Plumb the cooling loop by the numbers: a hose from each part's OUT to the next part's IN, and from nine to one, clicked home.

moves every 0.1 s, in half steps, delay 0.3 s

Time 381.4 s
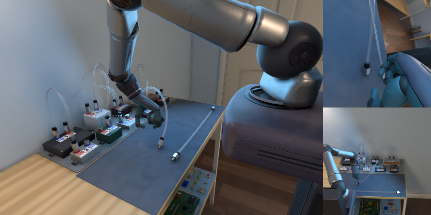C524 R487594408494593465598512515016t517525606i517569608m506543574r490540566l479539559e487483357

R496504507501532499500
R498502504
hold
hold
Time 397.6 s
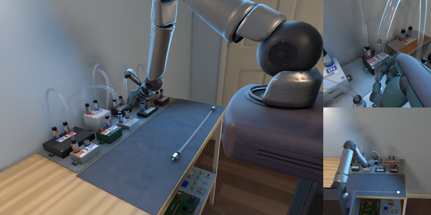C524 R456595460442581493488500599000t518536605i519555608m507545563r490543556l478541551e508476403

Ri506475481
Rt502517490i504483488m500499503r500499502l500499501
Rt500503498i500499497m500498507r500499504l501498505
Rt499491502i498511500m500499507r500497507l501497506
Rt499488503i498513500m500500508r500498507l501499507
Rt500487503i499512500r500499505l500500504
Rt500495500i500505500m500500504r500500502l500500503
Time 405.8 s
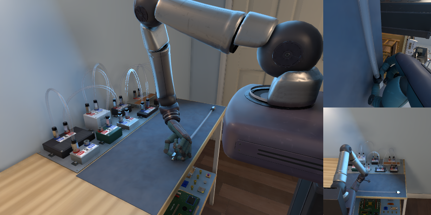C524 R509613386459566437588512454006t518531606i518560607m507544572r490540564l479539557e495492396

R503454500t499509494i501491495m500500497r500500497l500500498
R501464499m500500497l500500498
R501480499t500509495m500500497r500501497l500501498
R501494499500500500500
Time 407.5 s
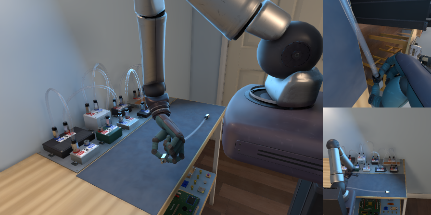C524 R499596360462569438592524470006t518532606i518561607m507545563r490543556l478542551e497469373

R441482377528476521500
R437482378531478521500
R430482382532480522500
R423482386533482521500
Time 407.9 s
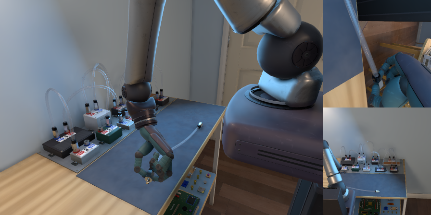C524 R489593339463574443592537489006t518532606i518561607m507545563r490543556l478542551e502459352

R412480396535484519500
R403476412538486519500
R394472452539488518500
R390470497540490520500
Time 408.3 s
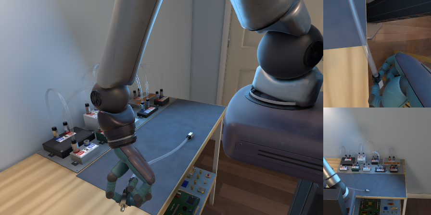C524 R476590319461579453587548508006t518532606i518561607m507545563r490543556l478542551e509455333

R401472550542492518500
R417474587543494517500t500510494i502489494
R440478611545496513500t500513492i503486492
R456482622546498511500t500516490i503484490
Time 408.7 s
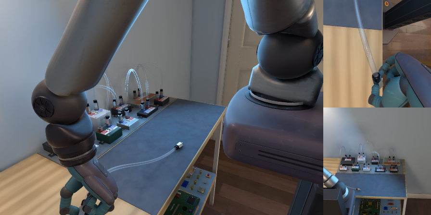C524 R458586312455584469580553527006t518532606i518561607m507545563r490543556l478542551e515458316

R468486626548498510500t501518489i503482489
R475488628549498508500t502520487i502480486
R482490627549500506500t503522485i502478484
R486494628548500504500
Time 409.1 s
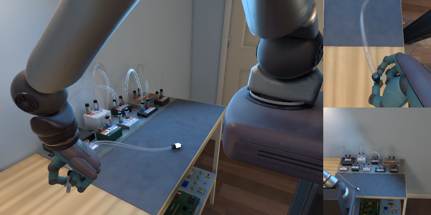C524 R447583331449585490575550542005t517533606i521561608m507545563r490543556l478542551e515463309

R491496627548502501500
R492500629550502500500e479594451
R495500629550502497500e477612450
R496502630550502497500
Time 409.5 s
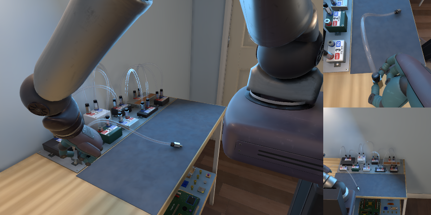C524 R443581354446583513574539556005t519533607i518561607m507545563r490543556l478542551e513470303

R498504632548504496500e467628474
R498508634547504494500e462634489
R498514634540504493500t501521485i505479486e457632507
R496518633533502494500e452610531
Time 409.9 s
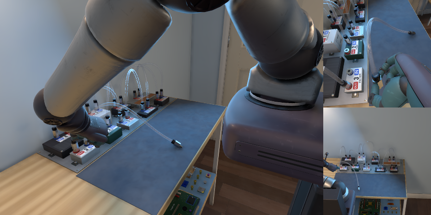C524 R441582377448577537575520563005t519533607i518561607m507545563r490543556l478542551e509487296

R498524629521502496500t501522484i505478485
R498530620t500520486i504480487
R497534596t500522484i505478485
R497538569
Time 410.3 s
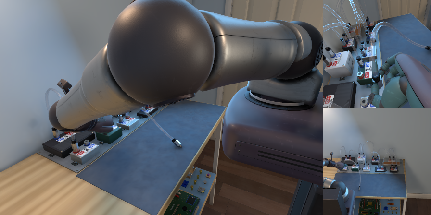C524 R440584400452568555576502564005t519533607i518561607m507545563r490543556l478542551e502508296

R496528537t501522484
Rt501521485i505479486
R501502504t500517488i504482489m500501499l500500499
Rt499512491i503486492m500501498r500501498l500501498
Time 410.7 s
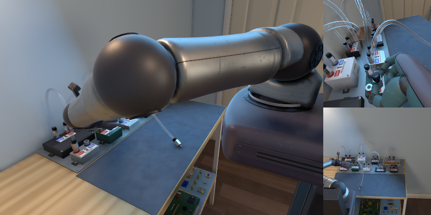C524 R439590416452567557577500564005t519533607i518561608m507545563r490543556l478542551e494516306

Rt498508493i502490494r500501499l500501499
hold
Rt499508494m500500501r500500501l500499501
hold
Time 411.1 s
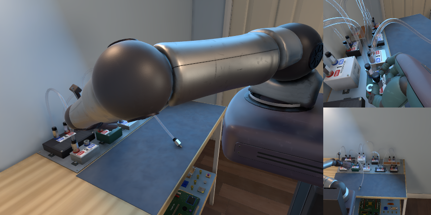C524 R439591417452567557577500564006t518533607i518561608m507546561r490544554l478543550e493518308

R503496500
hold
hold
hold
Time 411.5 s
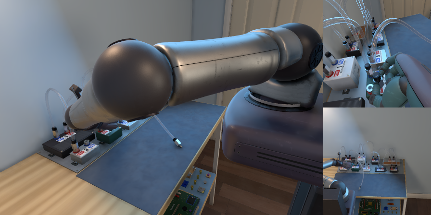C524 R439591418452567557577500564006t517533606i518562607m507546562r490544555l477542550e493518308

hold
R493504513503500497500
R484508524506500495500
R478512532506500492500
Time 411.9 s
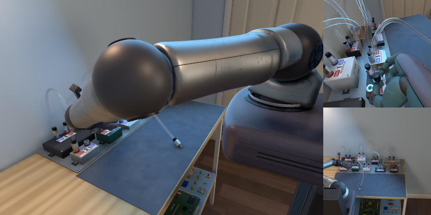C524 R439591417452567557577500564006t517533606i518562607m507546562r490544555l477542550e493518308

R479512531506500492500
R485512522
R492510515
R497506508
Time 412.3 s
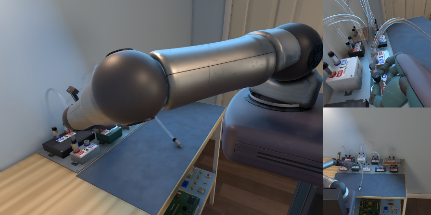C524 R436593421454567559577496564006t517533606i518562607m507546562r490544555l477542550e491521311

hold
hold
hold
R501502501501500499500
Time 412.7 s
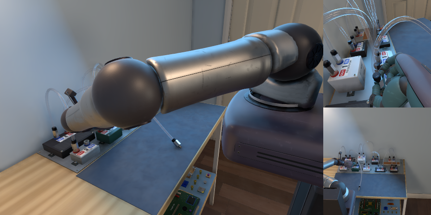C524 R434594424455567560577494564006t517533606i518562607m507546562r490544555l477542550e489524314

R501504501
R501510501
R503512500
R503510500
hold
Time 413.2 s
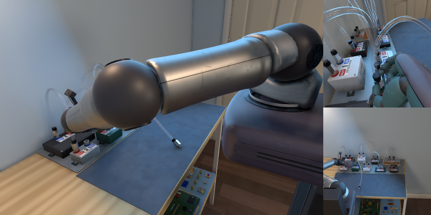C524 R434595424456567560576493564006t517533606i518562607m507546562r490544555l477542550e489525315

R503502500
Rt500511493i502487493m500499501
Rt500513492i503484491
Rt501517490i504481489
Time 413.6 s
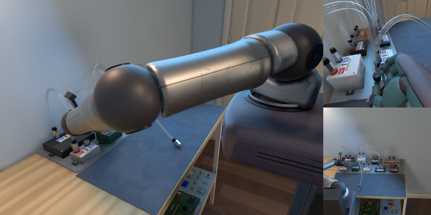C524 R434596424456567560576493564006t517533606i518562607m507546562r490544555l477542550e489526315

R503506500t501520488i504479487
R504510504t502522486i502478485
R503516503
R501518501t502522485
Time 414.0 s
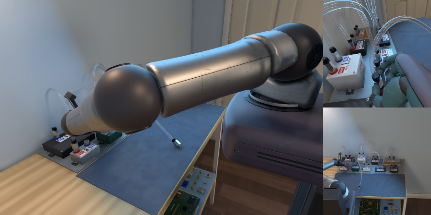C524 R434597423456567560576493564005t518533606i521561607m507545563r490544555l477542550e489527315

R501514501
hold
hold
hold
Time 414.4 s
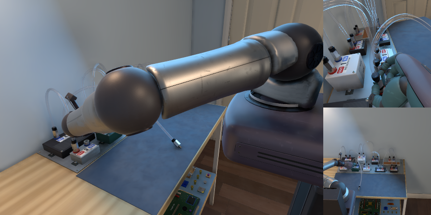C524 R434598424456567560577493564005t519533606i518561607m507545563r490544555l477542550e489528315

R501504501t500520488i504480488
R503500500t500509496i502491496
Rt500499500i500501500
R501498501499500501500t500497501i500503500
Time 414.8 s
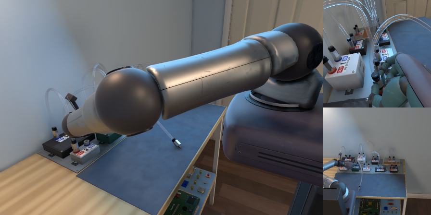C524 R434598424456567560577493564005t519533606i518561607m507545563r490544555l477542550e489528316

R501486501493500498500t500495500i499505500
R501474501485504495500t500495501
R503464503479506492500t499497499m500500502r500499501l500499501
R503464506476506492500m500499506r500496503l501497503
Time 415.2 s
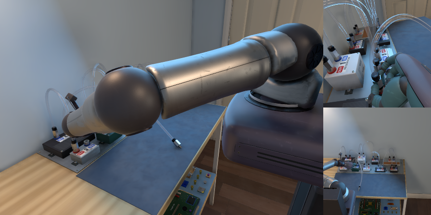C524 R434598424456567560577493564007t520532606i519563607m507545563r490544555l477542550e489527315

R501464504476506492500t498500499i499501500r500497506l501499504
R503466503476506492500t499500500m500500506r500498507l501499506
R501474501m500500506r500500506
R501486501492502497500r500500504l501499504
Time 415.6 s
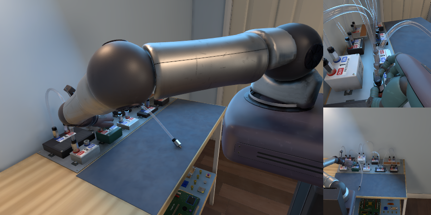C524 R434594424460574554578497563013t519527606i518566607m507544565r490542557l478541551e487517319

hold
Rr500500502l500500502
R504498502l500500501
Rt500505500i501495500
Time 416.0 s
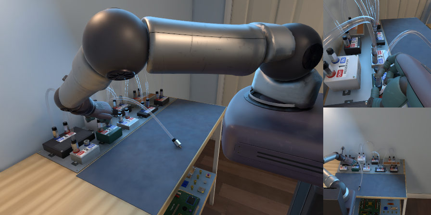C524 R434590424464581547580501561013t518527606i517567607m507544573r490540564l478539558e486508324

hold
R504496499
Ri500495500
Rt500501500
Rt500501500i500496500
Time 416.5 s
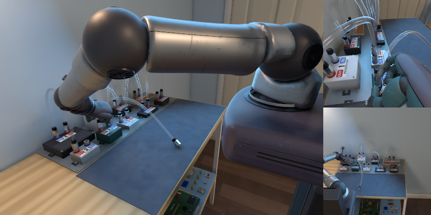C524 R434590424464581546580500561008t518530606i518564607m507544574r490540566l479539559e485508324

Rt500503500i501495500
R503500500t500504500
R503504500i501495500
R503510500t500502500i500499500
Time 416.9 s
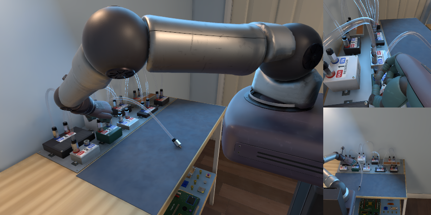C524 R435589424464581547580500561004t518533606i518559608m507544574r490540566l479539559e486508324

R503516500t501509495i502490494m500500499r500500499l500500499
R500520500t502519488i504481487m500500497r500500497l501500497
R500524500t503525482i505476481
R500526500t502524485i504477484m500500497r500500497l501501497
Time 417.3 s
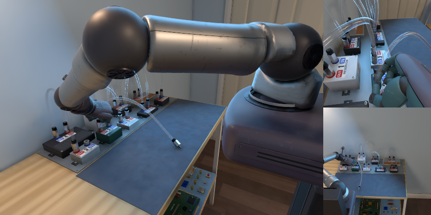C524 R435589424464581547580500561001t518534607i519557609m507544574r490540566l479539559e486508324

R503528500m500500497r500500497l501500498
R503530500t502523487m500500497r500500497l500500498
R501534499m500500497r500500497l500500498
R500528500m500500497r500500497l500500498
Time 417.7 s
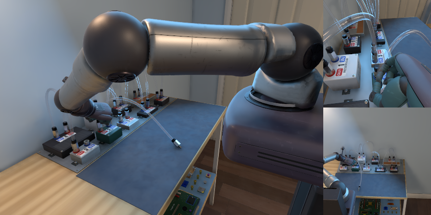C524 R434591424464581547579500561000t519537603i519556605m507544571r490540563l479539556e485510324

Ri504477486m500500497l500501498
R500526500499500499500t502522488m500500497r500501498l500501498
Ri504477487
Rm500501498r499501498l500501499
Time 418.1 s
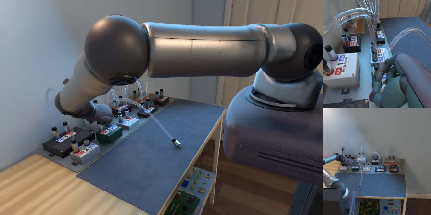C524 R434593424464580547580500561000t519537602i519556604m507544567r491540559l479539554e485511325

R500524500r499501499
R500518500l500501499
R501512499r500502499
R501504499
R503498500
R503492500
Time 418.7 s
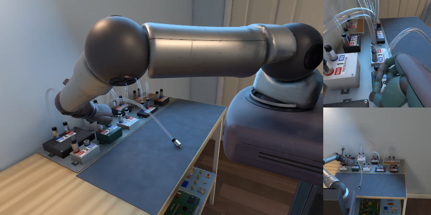C524 R435593424464581547580500561000t519537602i520556604m507545563r490541557l478541551e485511325

R503490500i505477485
R503490500t503523485
Rt503524484i505476483
hold
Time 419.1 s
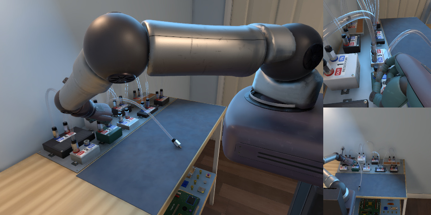C524 R435592424464581547580500561000t519537604i519556606m507545563r490543556l478542551e485510324

hold
Rt503525483i506476482
hold
hold
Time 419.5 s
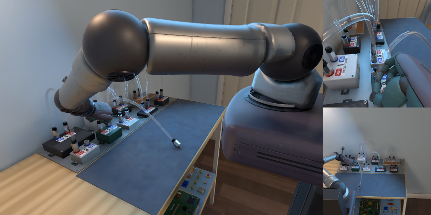C524 R435591424465581547580500561000t518536605i519556607m507545563r490543556l478542551e486509324

Rt502517489i504483488m500499502r500499502l500499501
Rt500503498i501499497m500499506r500499504l501498506
Rt499491502i499511500m499499510r500497507l501498505
Rt499488502i498513500m499500509r500498507l500499504
Rt499488502i498512500r500499505
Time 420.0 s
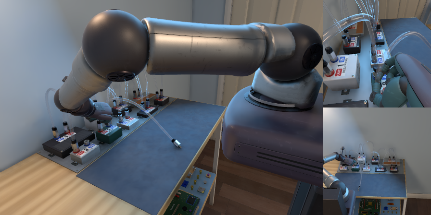C524 R435591424464581547580500561000t518536606i519556608m507544564r490542557l478541551e486509324

Rt500495499i499505500m500500502r500500502l500500502
Ri500501500r500500502
R504498499t500501499i500498500
R513490488l500500502
